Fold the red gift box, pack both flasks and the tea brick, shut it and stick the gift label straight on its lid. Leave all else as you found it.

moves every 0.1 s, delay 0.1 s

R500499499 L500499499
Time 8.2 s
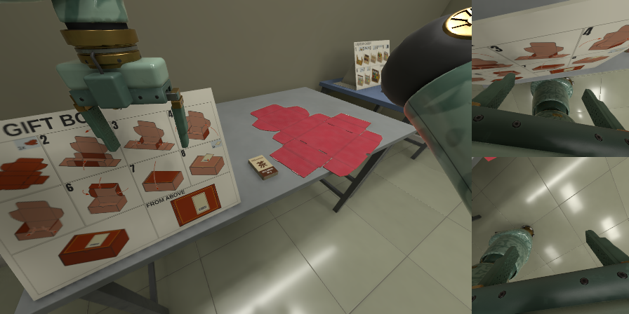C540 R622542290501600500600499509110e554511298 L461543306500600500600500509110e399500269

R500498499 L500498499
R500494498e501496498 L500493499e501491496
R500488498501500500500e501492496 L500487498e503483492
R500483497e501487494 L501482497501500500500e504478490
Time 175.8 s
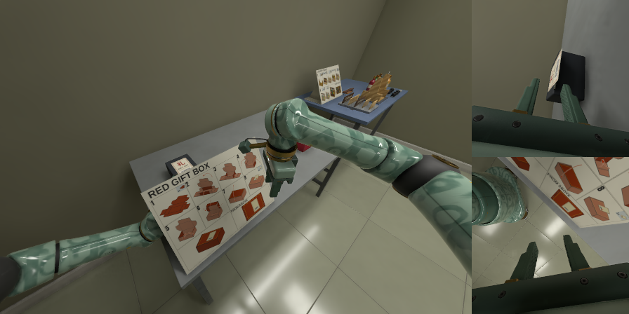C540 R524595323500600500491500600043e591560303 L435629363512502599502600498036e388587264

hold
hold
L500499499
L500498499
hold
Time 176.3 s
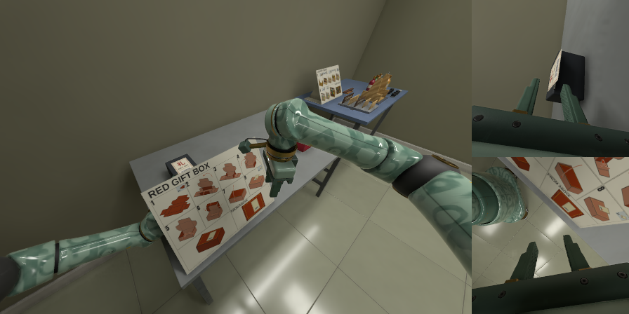C540 R524595323500600500491500600043e591560303 L435629363512502599502600497036e388586264

hold
hold
L503503507
L505507515
L505507518
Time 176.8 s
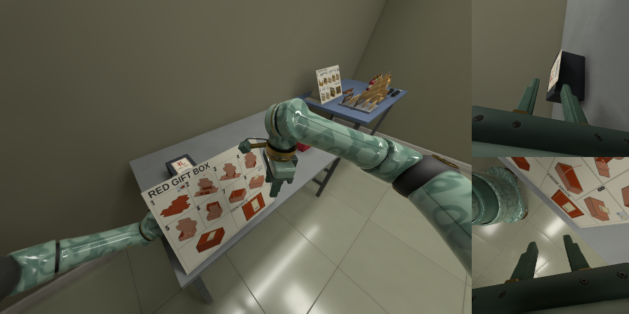C540 R524595323500600500491500600043e591560303 L435629363512502599502600497036e389587265

L504505518
L503503519
L503502518
L502501511
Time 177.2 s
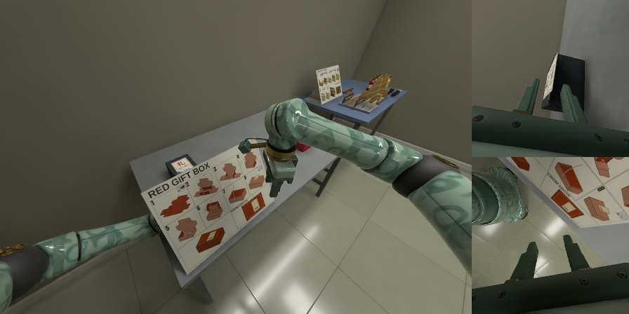C540 R524595323500600500491500600043e591560303 L437632371512502599502600498036e396589270

hold
hold
hold
hold
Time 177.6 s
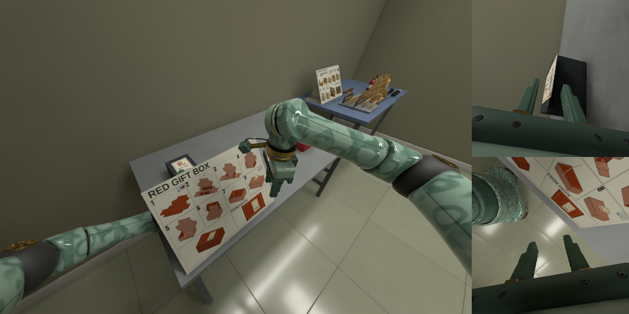C540 R524595323500600500491500600043e591560303 L438632375512502599502600497036e398589272

L500500500500500500464
hold
hold
L500499499
hold
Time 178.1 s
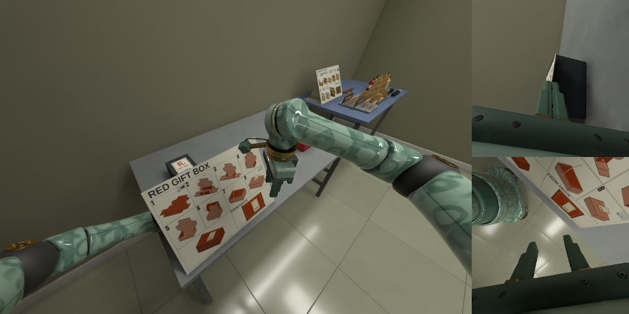C540 R524595323500600500491500600043e591560303 L438632375512502599502600497000e398589272

hold
hold
hold
L502498497
L504495494
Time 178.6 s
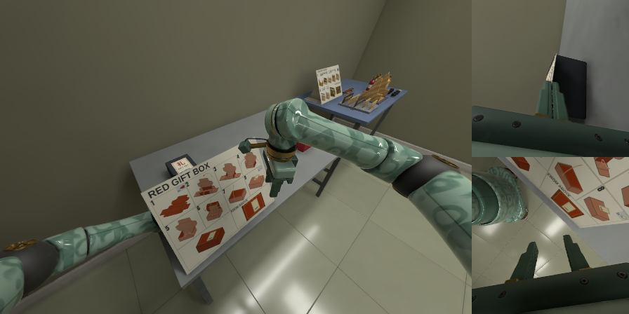C540 R524595323500600500491500600043e591560303 L438632375512502599502600497000e398589272

L505491492
L504486495
L502483497e491491501
L502483497
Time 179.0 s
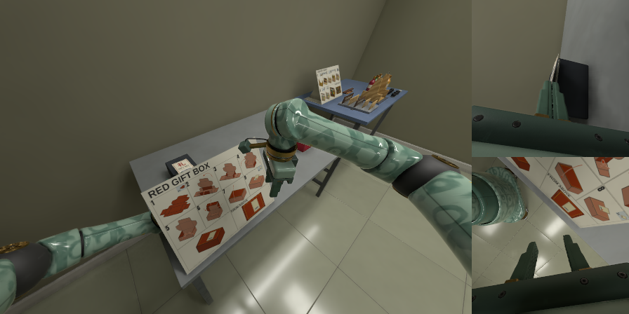C540 R524595323500600500491500600043e591560303 L440629373511502599502600497000e396588271

L502486498
hold
hold
hold
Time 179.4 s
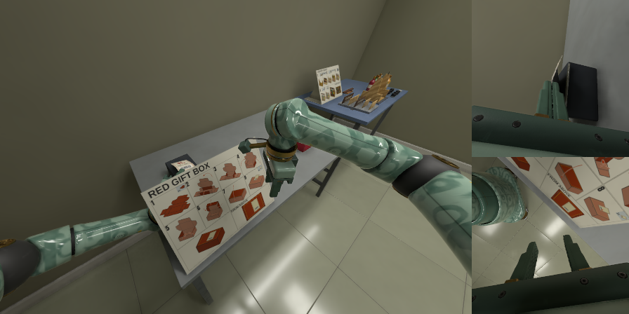C540 R524595323500600500491500600043e591560303 L440623372512503599502600497000e393585271

L487490490
L473480479
L465469474
L465460475e462469473
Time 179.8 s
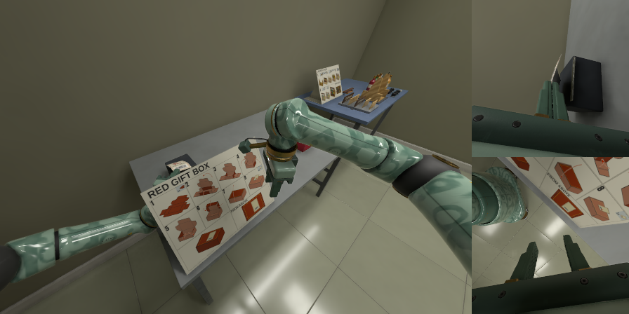C540 R524595323500600500491500600043e591560302 L434619368512503599502600497000e386582266

L471448479e465463474
L478438484e471462476
L487432490e478464481
L495429496e485467487
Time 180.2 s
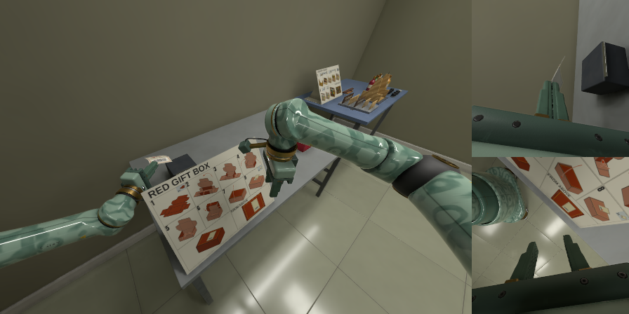C540 R524595323500600500491500600043e591560303 L423601359512503599502600497000e371567255

L499432499e490471491
L500437500500499500500e493473495
L500446500e496477498
L500455500
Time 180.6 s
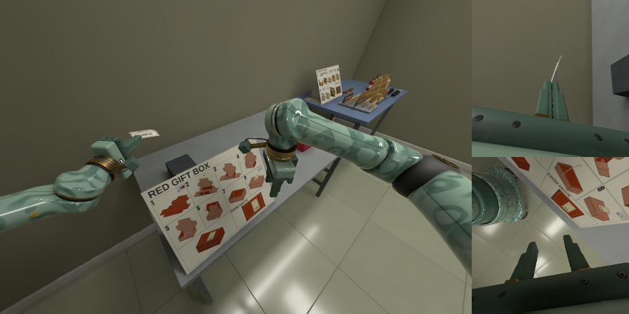C540 R524595323500600500491500600043e591560303 L420568357511503599502600497000e366553250

L500474500
L500492499
hold
hold
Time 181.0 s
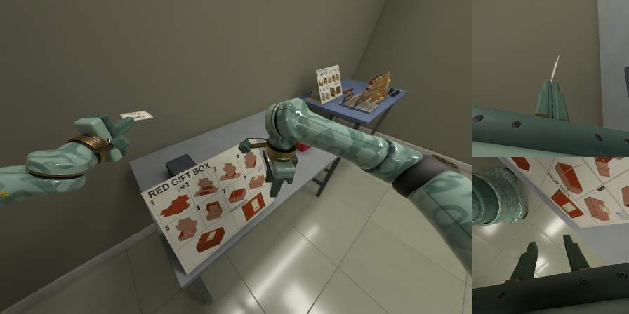C540 R524595323500600500491500600043e591560303 L420556358511503599502600497000e365548250

hold
hold
B500499500
B501496501
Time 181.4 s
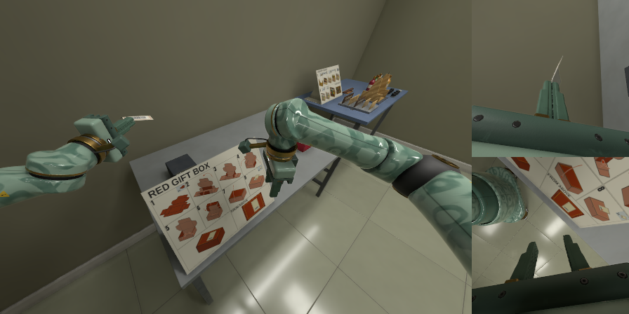C540 R524595323500600500491500600043e591560303 L420556357511503599502600497000e365548250

B503491503
B505486505
B506482507
B507477509
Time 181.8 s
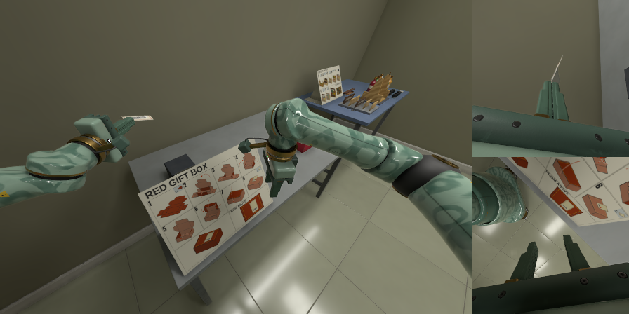C540 R525595323500600500491500600043e592560303 L421556357511503599502600497000e366548250

B508473510
B510469511
B512464513
B513460514
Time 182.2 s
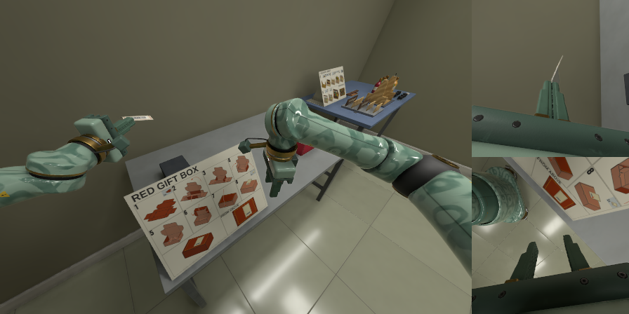C540 R524595323500600500491500600043e591560303 L421556357511503599502600497000e365548250

B514457516
B515454517
B516450518
B517447519
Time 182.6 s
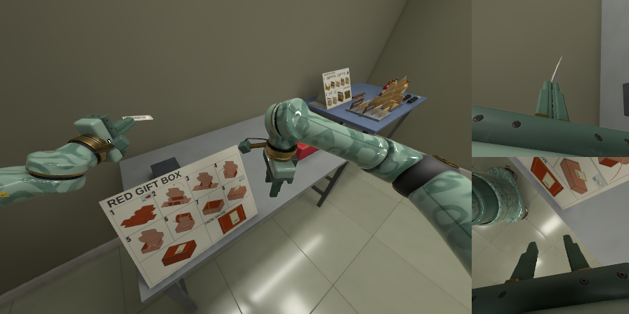C540 R524595323500600500491500600043e593560304 L420556357511503599502600497000e368548250

B519443521
B520441522
B520439522
B521437522
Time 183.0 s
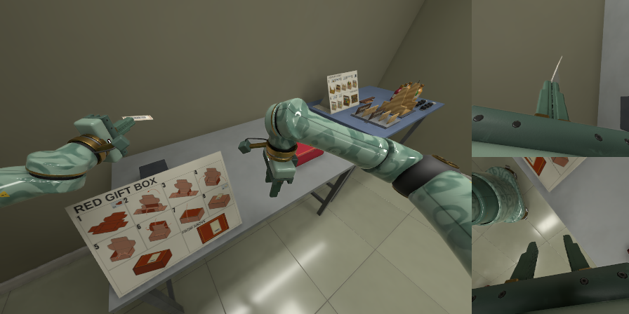C540 R524595323500600500491500600043e591560303 L420556357511503599502600497000e365548250

B522435524
B522434524
B522433524
B523432525
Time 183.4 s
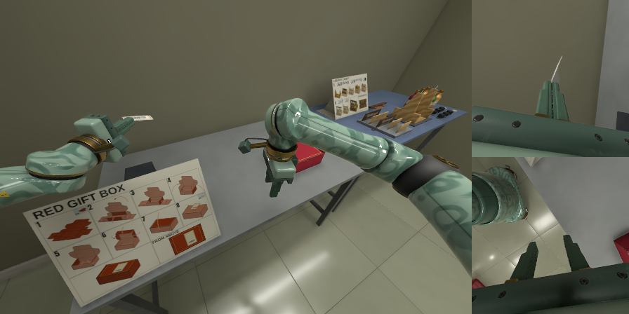C540 R524595323500600500491500600043e591560303 L420556357511503599502600497000e365548250

B523431525
B523430525
B523430525
B523431525
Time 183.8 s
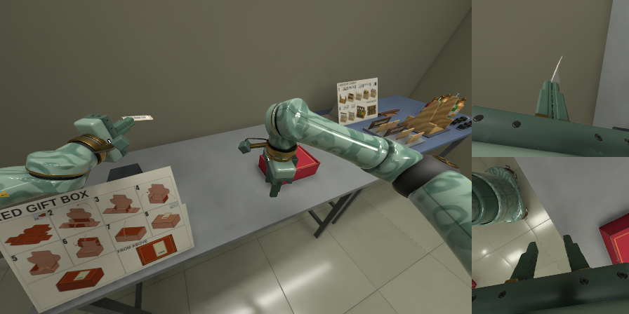C540 R524595323500600500491500600043e591560303 L420556357511503599502600497000e365548250

B523432525
B522433525
B522434524
B522435523
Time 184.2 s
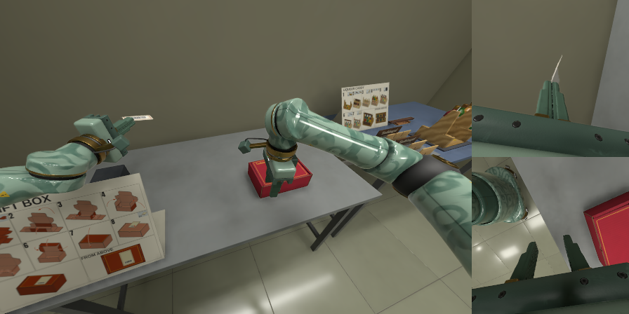C540 R524595323500600500491500600043e591560302 L420556357511503599502600497000e365548250

B521438523
B520439522
B519441521
B518445520
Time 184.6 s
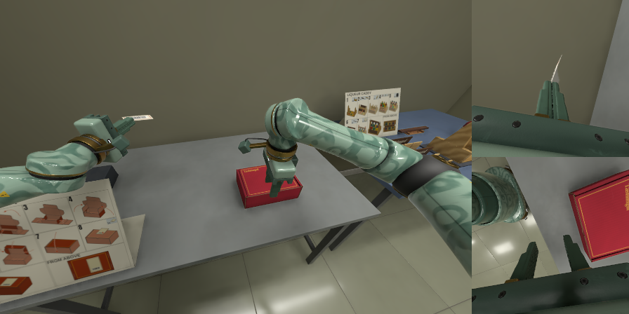C540 R524595323500600500491500600043e591560303 L420556357511503599502600497000e365548250

B517448519
B516451518
B515454517
B514458515
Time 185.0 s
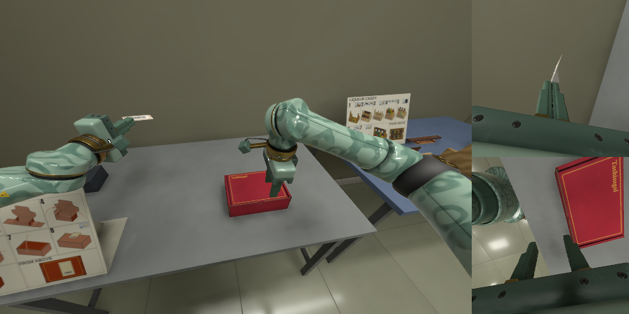C540 R524595323500600500491500600043e591560303 L420556357511503599502600497000e365548250

B512462514
B511465513
B510470511
B508474509
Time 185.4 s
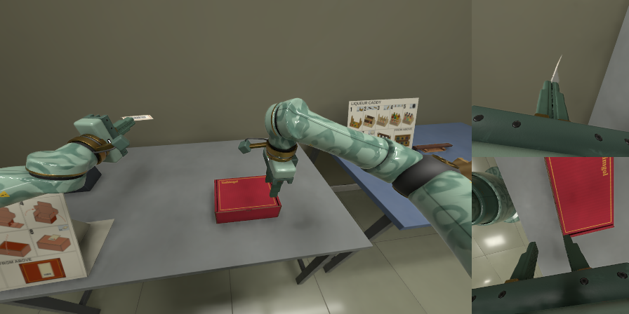C540 R524595323500600500491500600043e591560303 L420556357511503599502600497000e365548250

B507478508
B506483506
B504488504
B502492503
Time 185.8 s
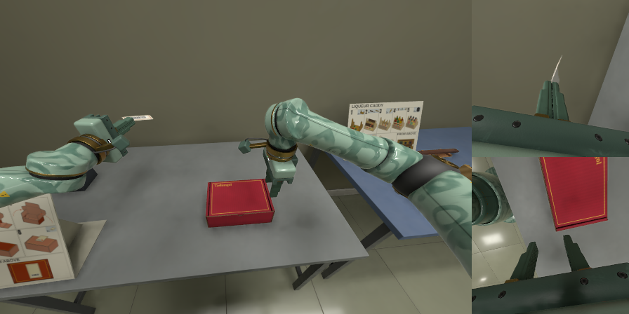C540 R524595323500600500491500600043e591560303 L420556357511503599502600497000e365548250

hold
hold
hold
hold
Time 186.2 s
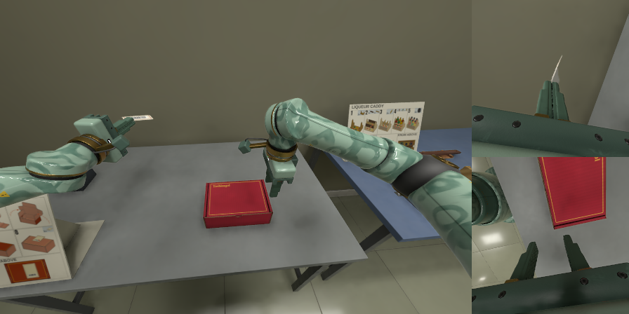C540 R524595323500600500491500600043e591560303 L420556357511503599502600497000e365548250

hold
L514509495500504500500
L528520490500508500500
L537526487500510500500
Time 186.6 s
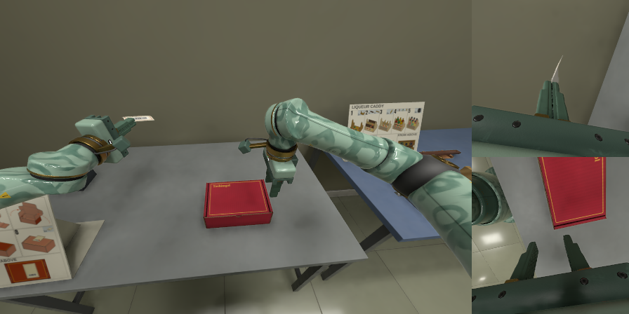C540 R524595323500600500491500600043e591560303 L421557357512503599502600497000e365549250

L542529486500510500500
L546532484500510500500
L549535483500510500500e513522518
L552537482500510500500e517524521
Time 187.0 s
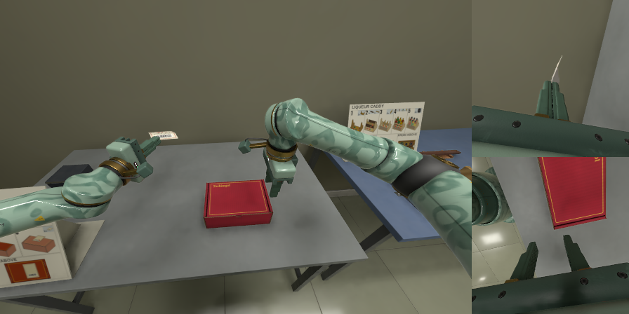C540 R524595323500600500491500600043e591560303 L441571351528503596501600497000e368557255

L553538482500509500500e521529521
L554538482500509500500e524531520
L554538481500510500500e526531518
L552537482500510500500e527530515
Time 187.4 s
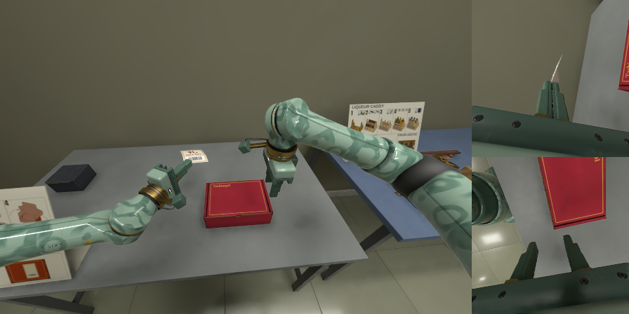C540 R524595323500600500491500600043e591560303 L464588343541503591501600496000e377569264

L550536483500510500500e528528513
L546534483500510500500e527524511
L543532484500510500500e526521509
L538527487500510500500e523517508
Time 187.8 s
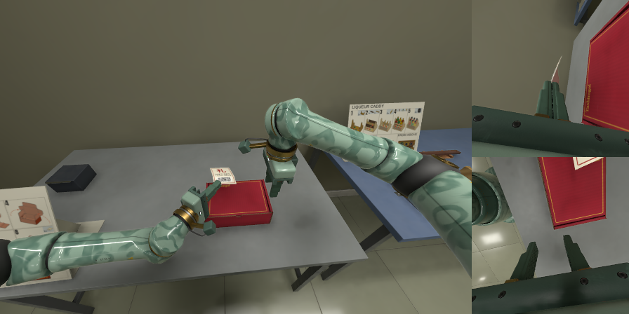C540 R524595323500600500491500600043e591560303 L484602336553502585501600497000e390582270

L531522489500509500500e519512506
L517512493499506500500
L505503497
hold
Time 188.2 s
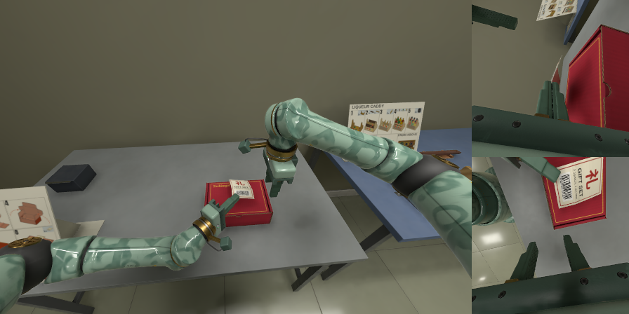C540 R524595323500600500491500600043e591560302 L500614331564502577500600497000e398588273

hold
R491510514500510507484 L500507502498500500500
R482520530500520515469 L501514503497500500500
R476527541501523517500 L502517504496500500500
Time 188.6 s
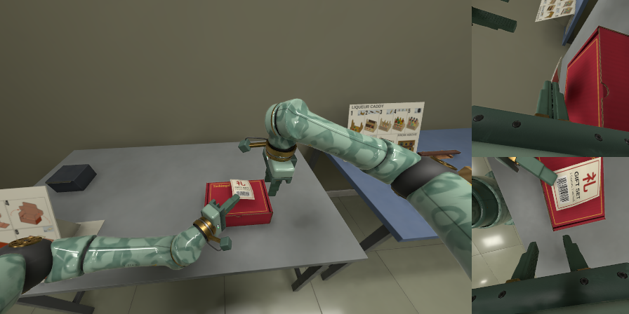C540 R523597325496600500497499600027e590563302 L500615331565504576500600495000e399588273

R473531546503523517488 L502517503495500499500
R472536545505523517500e474546486 L501515500495500499500
R473540540506523517500 L499512498496500500500
R479542528508524516500 L498511497496500500500
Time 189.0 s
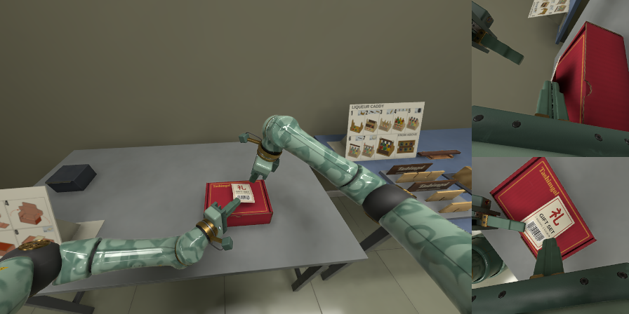C540 R511611344472596509531501595000e581581298 L501623333565508576501599488000e401591272

R485539516509522514500 L498511497496500500500
R492523506507513509500 L499506498497500500500
R497507501 L500502499
hold
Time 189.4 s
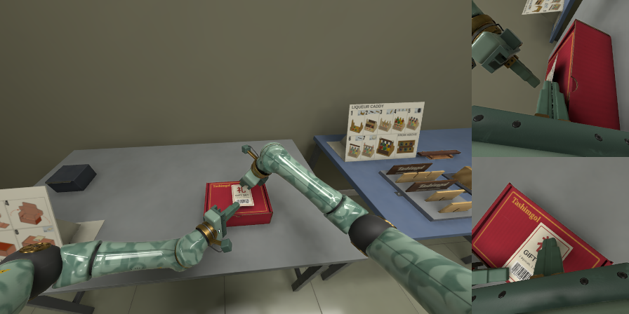C540 R504626352459587527557501582000e577595289 L500627332565512575501599483000e401591271

R500500500501501500500
hold
hold
hold
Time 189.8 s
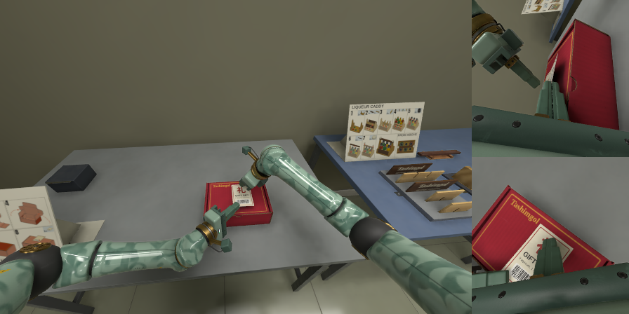C540 R504626352459586529558500582000e577596288 L500627332565512575501598483000e401591271

hold
hold
R500499499
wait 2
R500504500
R500509500
R500509499
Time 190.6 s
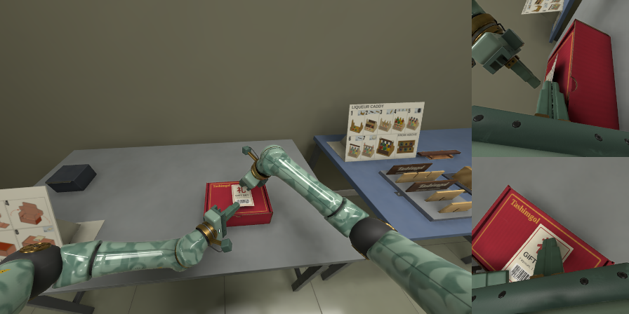C540 R504626352459586529558500582000e577596288 L500627332565512575501598483000e401591271

R500507499
R500506499
R500505500
R500503500
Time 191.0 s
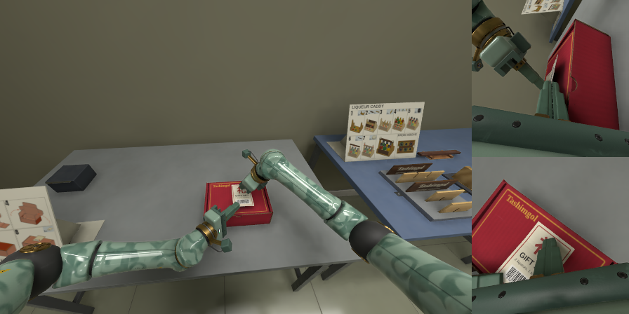C540 R504631352459587529558500582000e577598287 L500627332565512575501598483000e401591271

hold
hold
L500498500500500500510
L499496498
L493496491e491496498
